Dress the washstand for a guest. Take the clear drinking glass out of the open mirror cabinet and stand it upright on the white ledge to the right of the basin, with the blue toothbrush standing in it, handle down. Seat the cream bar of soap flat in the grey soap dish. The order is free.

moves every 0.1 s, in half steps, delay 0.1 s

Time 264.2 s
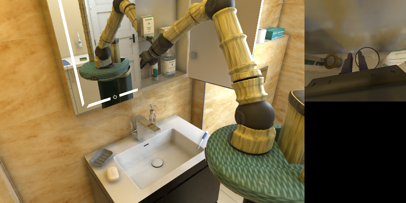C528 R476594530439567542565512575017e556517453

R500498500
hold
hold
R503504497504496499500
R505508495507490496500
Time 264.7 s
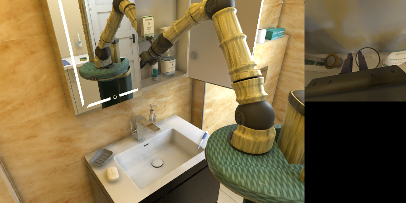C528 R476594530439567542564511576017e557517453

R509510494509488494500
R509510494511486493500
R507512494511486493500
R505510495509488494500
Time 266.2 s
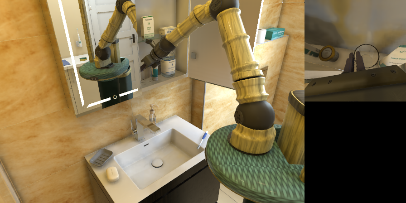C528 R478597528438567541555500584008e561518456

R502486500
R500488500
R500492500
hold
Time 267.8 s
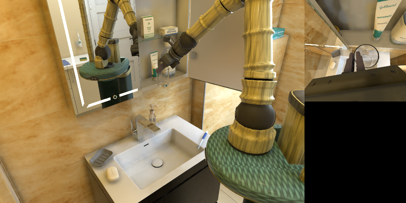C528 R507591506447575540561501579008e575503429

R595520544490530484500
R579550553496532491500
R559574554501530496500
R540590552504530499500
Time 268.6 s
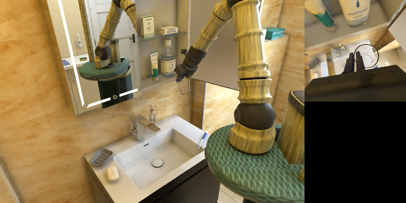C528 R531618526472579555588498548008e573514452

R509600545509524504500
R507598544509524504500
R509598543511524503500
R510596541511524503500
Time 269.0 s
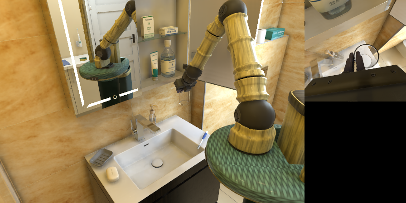C528 R533640536480574565595498531008e571531471

R510596539510524506500
R507596535507520504500
R507592527507516502500e488594552
R504588517504512501500e493592545
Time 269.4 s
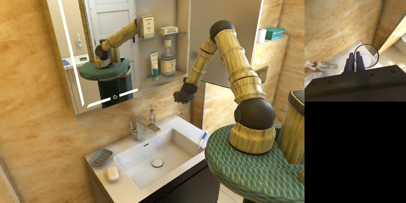C528 R534660544489569572599499516008e569551485

R505582511504508501500
R502564508502504501500
R500544502
R500520500
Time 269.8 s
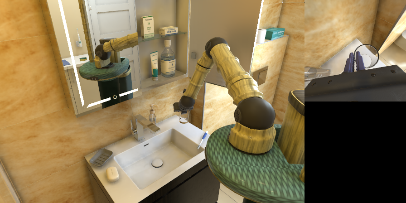C528 R535675546491567574599500511008e568564490

R501506498
hold
hold
R500510498499502496500
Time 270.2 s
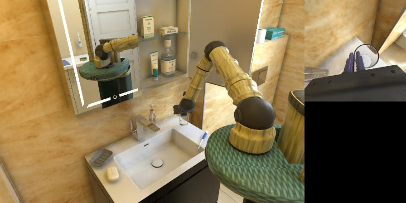C528 R535678546491567574599500511008e568566491

R498522499500502492500
R496526499500500492500
R500524498
R501518498500500498500
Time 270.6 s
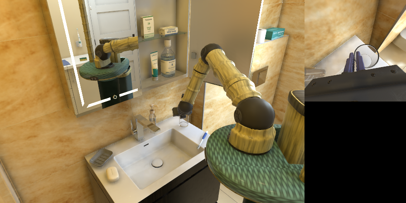C528 R535683546495568573599496510008e564571491

R502512500
hold
R500502500500500500516
hold
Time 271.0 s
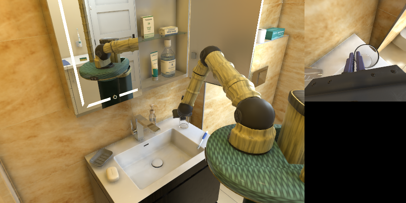C528 R535685546495568573599496510018e563572492

hold
R500500498
R499498496
R500490490
R502482481
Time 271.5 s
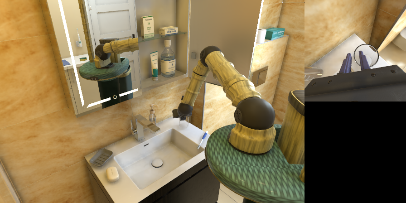C528 R535685546495568573599496510024e563571491

R503474472e509474494
R503472470
R503474472
R501480479
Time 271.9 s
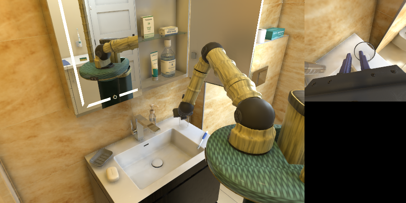C528 R535680540495568573599496510024e564566490

R499490488
hold
hold
hold
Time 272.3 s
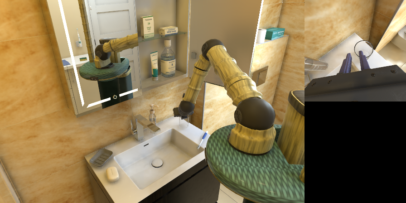C528 R535678538495568573599496510024e564564489

R503486487
R509476471498504500500
R522488449494514501500
R535510432491526504503e502496500
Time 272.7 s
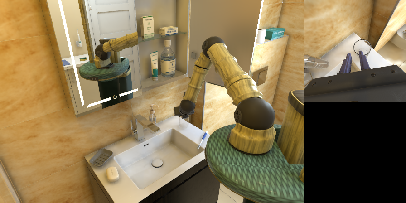C528 R538675532498569572600497506024e564560488

R541534432489532505500e502520508
R546550437489536505505e503538514
R546554437487536505500e508544515
R546548435487536505503e512540514
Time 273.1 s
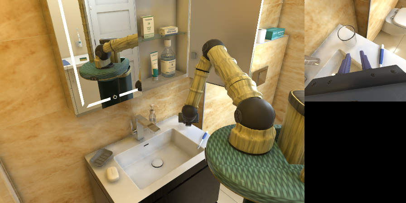C528 R546683519511574566599500484029e565564490

R547538431488536503500e511530512
R546532429486536503500
R547534441489532505500
R547538457491528504505
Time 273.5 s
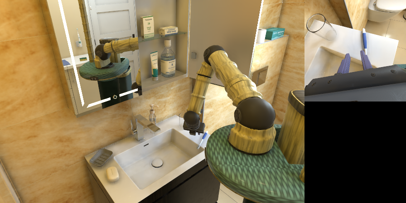C528 R555691505524581554591500459032e567572492

R537538483494518501500
R521534503
R508520508
Re509504502
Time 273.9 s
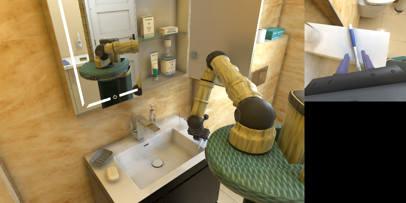C528 R562699502529583548586500449037e571579494

hold
hold
R504508507
R507520513
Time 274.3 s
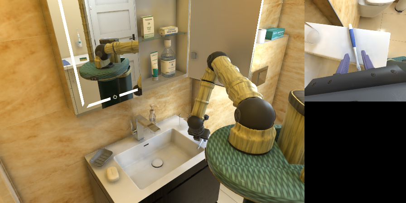C528 R563699502529583549586500449037e572580494

R508524515
R507522513
R507516511
R504512507
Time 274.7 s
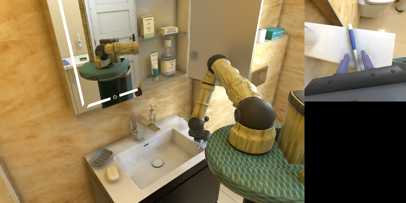C528 R564704505529583549586500449037e573584495

R503506503
R502504501499500502495
hold
R499504502500500500495
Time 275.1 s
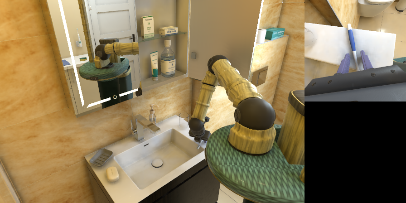C528 R565704505528583548586500449032e574584495

hold
R497504503500500500495
hold
R500504502500500502495
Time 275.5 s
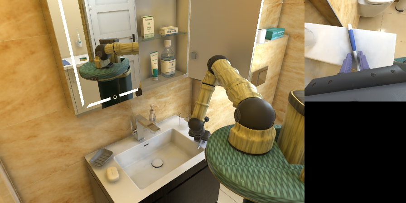C528 R564704506529583548586500449023e573584495

hold
R500504502500500500495
hold
R499504502500500500496
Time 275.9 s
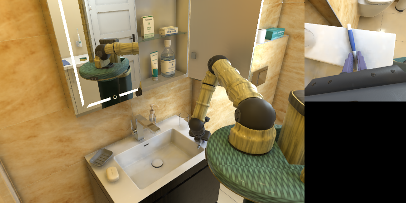C528 R565704505529583548586500449014e573584495

hold
R499504502500498502497
R500504500
hold
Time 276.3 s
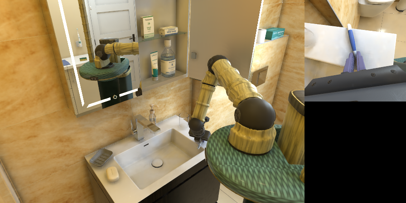C528 R565704506528583549586500449009e574584495

hold
R500500500
R500486500e506486499
R500468500e507470496
R500458500e507460494
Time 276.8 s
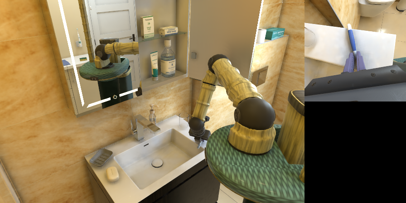C528 R565701506528583548586500449009e575581494

R500462500e502462493
R500478500e501478496
R500492500e498490499
Re500498500
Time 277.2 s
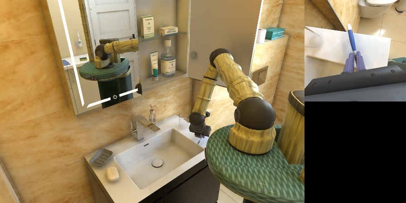C528 R564696506528583548586500449009e575576493

hold
R500498500500500498500
R501490506496494493500
R501480512495488487500
